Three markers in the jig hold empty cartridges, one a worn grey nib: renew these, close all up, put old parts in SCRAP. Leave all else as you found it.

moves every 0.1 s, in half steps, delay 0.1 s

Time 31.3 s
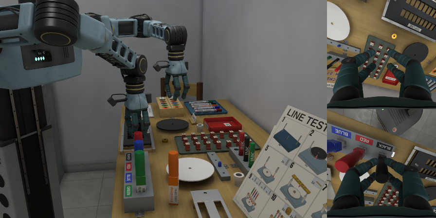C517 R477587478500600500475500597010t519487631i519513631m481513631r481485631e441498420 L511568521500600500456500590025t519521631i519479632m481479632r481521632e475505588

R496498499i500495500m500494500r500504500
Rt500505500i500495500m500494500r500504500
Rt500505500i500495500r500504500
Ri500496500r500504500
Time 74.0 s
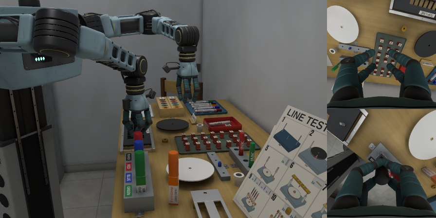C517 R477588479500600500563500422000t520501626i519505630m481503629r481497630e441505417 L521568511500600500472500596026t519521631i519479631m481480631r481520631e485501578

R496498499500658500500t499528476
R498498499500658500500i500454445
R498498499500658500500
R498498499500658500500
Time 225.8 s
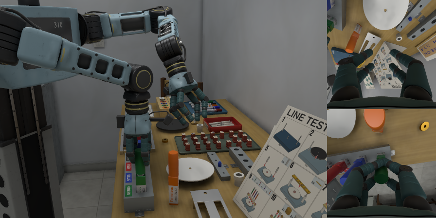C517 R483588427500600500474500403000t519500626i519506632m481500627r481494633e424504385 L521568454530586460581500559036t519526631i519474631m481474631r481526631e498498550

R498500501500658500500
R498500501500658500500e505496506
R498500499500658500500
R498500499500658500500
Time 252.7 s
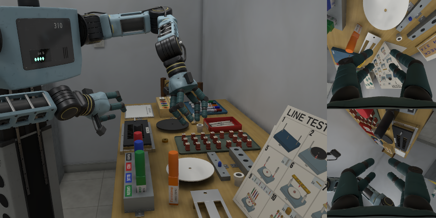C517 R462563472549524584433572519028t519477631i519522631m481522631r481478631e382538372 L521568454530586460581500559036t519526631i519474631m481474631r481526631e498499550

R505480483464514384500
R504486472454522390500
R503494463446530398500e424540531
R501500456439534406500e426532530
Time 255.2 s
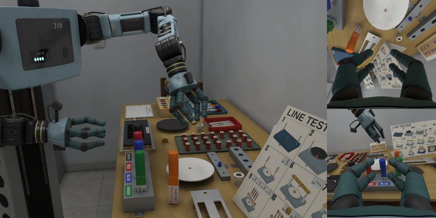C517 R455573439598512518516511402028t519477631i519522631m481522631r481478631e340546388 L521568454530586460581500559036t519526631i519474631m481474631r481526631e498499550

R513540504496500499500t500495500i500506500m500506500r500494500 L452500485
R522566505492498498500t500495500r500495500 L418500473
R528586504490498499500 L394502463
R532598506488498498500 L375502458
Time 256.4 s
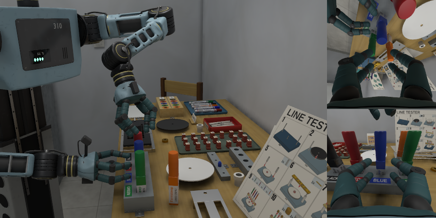C517 R473601442598511518518500402040t519472631i519528631m481528631r481472631e357564400 L483572441530586460580499559036t519526631i519474631m481474631r481526631e499500528

R545504510 L498502501
R529502507
R515500505
hold
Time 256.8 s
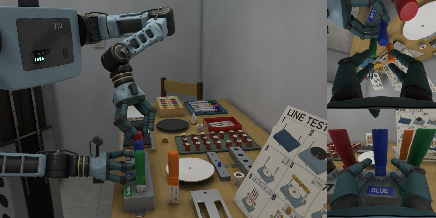C517 R479601443598512518518500402040t519472631i519528631m481528631r481472631e361567403 L483572441530586460581500559036t519526631i519474631m481474631r481526631e499501527

Rt500505500i500494500m500495500r500505500
hold
Rt500505500r500505500
Rt500505500i500494500m500496500r500505500
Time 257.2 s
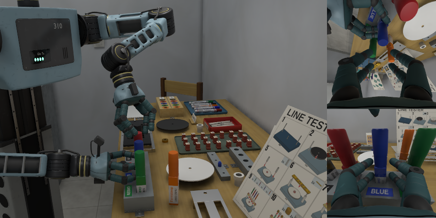C517 R479601443598512518518500402030t519477631i519523631m481524631r481476631e361567403 L483572441530586460581500559036t519526631i519474631m481474631r481526631e499501528

Rt500505500i500494500m500496500r500505500
Rt500505500i500494500m500496500r500505500
Rt500501500i500499500m500496500r500502500
Rm500496501r500499500
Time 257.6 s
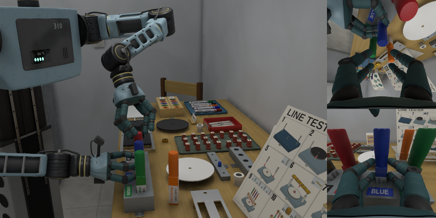C517 R479601443598512518518500402024t519480632i519520632m481520631r481479631e361567403 L483572441530586460581500559036t519526631i519474631m481474631r481526631e499501528

Rt500502499i500497499m500499500r500502499
Rt500519492i500471487m500476489r500527488
Rt500534481i500453467m500456469r500547468
Rt500541470i500446446m500448449r500554448
Rt500540471m500449450r500552449
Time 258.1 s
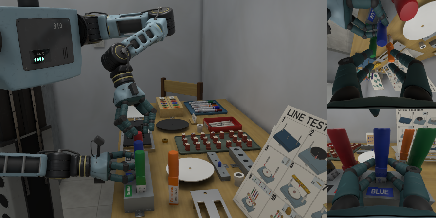C517 R479601443598512518518500402019t519483630i519518631m481517631r481482631e361567403 L483572441530586460581500559036t519526631i519474631m481474631r481526631e499501528

Rt500539473r500552450
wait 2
L498514499
L499528498
L499542496
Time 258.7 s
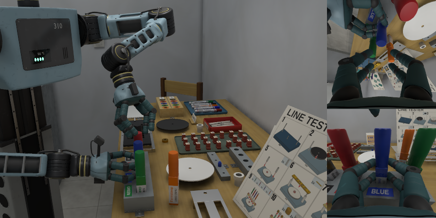C517 R479601443598512518518500402018t519484629i519518631m481517630r481483631e361567403 L483573441530586460581500559036t519526631i519474631m481474631r481526631e499501527

L499548498
L498548499
L498542501
L498528501
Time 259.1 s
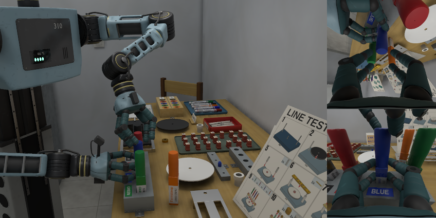C517 R479601443598512518518500402018t519484629i519518631m481517630r481483631e361567403 L483580440530587460580499559036t519526631i519474631m481474631r481526631e499506526

hold
hold
Rt500538474m500449449 Lt500494500i500505500m500505500r500494500
hold
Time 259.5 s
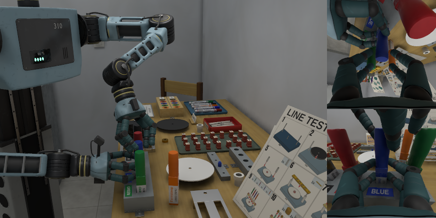C517 R479601443598512518518500402018t519484629i519518631m481517630r481483631e361567403 L483583440530586460581500559036t519526631i519474631m481474631r481526631e499507525

Lt500494500i500505500m500505500
Lt500494500i500505500m500505500r500494500
Lt500499500i500505500m500505500r500495500
Li500505500m500505500r500494500
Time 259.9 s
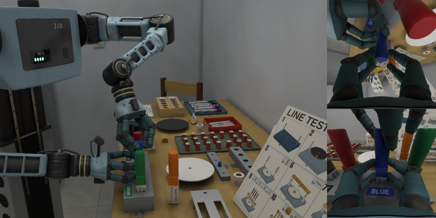C517 R479601443598512518518500402018t519484629i519518631m481517630r481483631e361567403 L483583440530586460581500559024t519520632i519480631m481480631r481519631e499507525

Li500500499m500505500r500494500
Lm500505500r500494500
Lm500505500r500494500
Lm500505500r500494500
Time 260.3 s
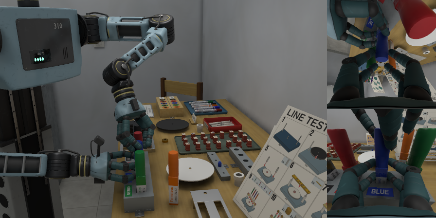C517 R479601443598512518518500402018t519484629i519518631m481517630r481483631e361567403 L483583440530586460581500559025t519521632i519480631m481486631r481513631e499507525

Lm500505500r500494500
Rt500537475i500447445 Li500499500m500505500r500494500
Lm500505500
Lm500505500
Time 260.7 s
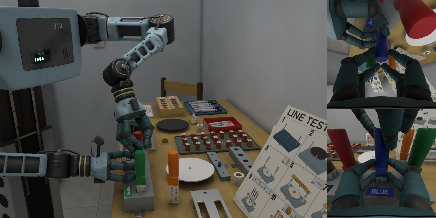C517 R479601443598512518518500402018t519483629i519518631m481517630r481482631e361567403 L483583440530586460581500559026t519521632i519479631m481491631r481506631e499507525

Lt500490497i500512497m500511495r500488494
Lt500473487i500536481m500533476r500466474
Lt500462475i500549461m500545453r500454451
Lt500464476
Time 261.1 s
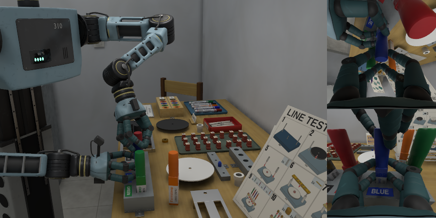C517 R479601443598512518518500402018t519483629i519518631m481517630r481483631e361567403 L483583440530586460581500559019t519517630i519482630m481495630r481504630e499507525

R500500500 Lt500464475i500550456m500545450r500454448
Lt500462473i500551450m500546445r500453442
hold
L498490501
L498480501
L498472501
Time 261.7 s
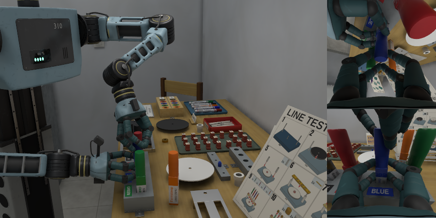C517 R479601443598512518518500402018t519483629i519518631m481517630r481482631e361567403 L483583440530586460581500559018t518516629i519482630m481495630r481504630e499507525

L498462501
Rt500539475i500448447m500450448r500551449 L495446503t500468478i500546455e500466506
Ri500449449m500450449 L495428509i500535465m500547444e500454515
L505418525
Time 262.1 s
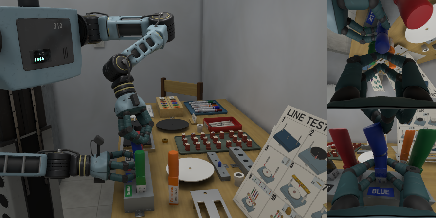C517 R479601444598512518518499402018t518482630i519516630m481516630r481482631e361567403 L483577440530586459581500559000t518504624i519498624m481495630r481504630e499503526

L519426548t501507506i500491507m500501501r500501500
L534460581i500492507r500500501
L544496608i500494506
L553530621t500500503i500499503
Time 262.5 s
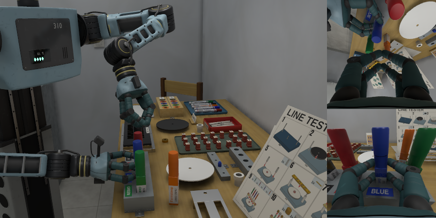C517 R479601443598512518518500402019t518482630i519517631m481516630r481482631e361567403 L486567447530586459581500559001t519509630i519492629m481493632r481506632e499498539

L554546617t500497501i500503501
L537538583t500496500i500504500
L519524548t500496498i500505498m500507497r500493496
Lt500481489i500528482m500531480r500469479
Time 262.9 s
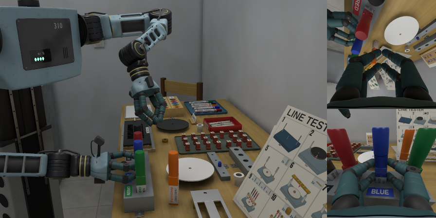C517 R479601444598512518518500402019t518482630i519517631m481516630r481482631e361567403 L494573464530586459581500559000t519508631i519493631m481493632r481506632e496501557

Lt500469476i500543459m500546456r500454455
Lt500471479i500540463m500544459r500457459
Lt500478485i500533473m500537469r500464469
L497490497t500483488i500529477m500532473r500468473
L492468491t500497496i500512490m500514488r500486488
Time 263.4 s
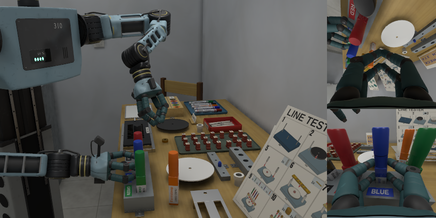C517 R479601443598512518518500402019t518482630i519517631m481516630r481482631e361567403 L494574465530586460581500559000t519504629i519495630m481495631r481504631e496502557

L482456469t500516502i500487500m500487499r500513499
L466460433t500524503i500475503m500475501r500525501
L451476401i500475503
L441490379t500512501i500483502m500483501e518492353
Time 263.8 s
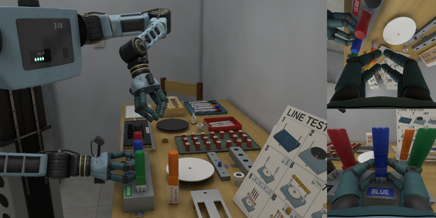C517 R479601444598512518518500402019t518482630i519517631m481516630r481482631e361567403 L491568460530587460580500559023t519522631i519483630m481482630r481518630e498499549

L441504384i500493500m500493500r500507500e509500361
L454522413i500499500m500499500r500502500
L468530446t500499500r500499500
L485524474
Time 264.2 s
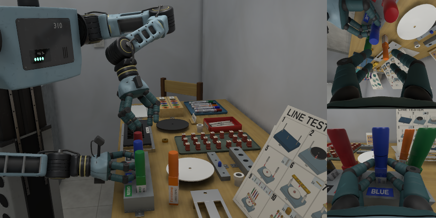C517 R479601443598512518518500402019t518482630i519517631m481516630r481482631e361567403 L484569443530587460580499559041t519529631i519472631m481471631r481529631e499500530

Rt500539476r500552448 Li500501500m500501500
Lt500499500m500501500r500499500
Li500501500m500501500
L498500501m500501500r500499500
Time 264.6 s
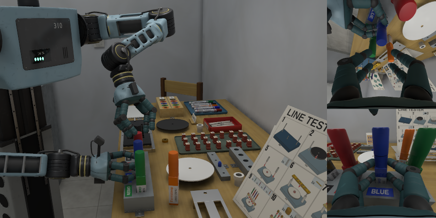C517 R479601443598512518518500402019t518482630i519517631m481516630r481482631e361567403 L483572441530586460581500559038t519527631i519473631m481473631r481527631e499501528

Lt500499500i500501500m500501500r500499500
Li500501500m500501500
Lr500499500
L499500502
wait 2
L500514500
L500528500
L500542500
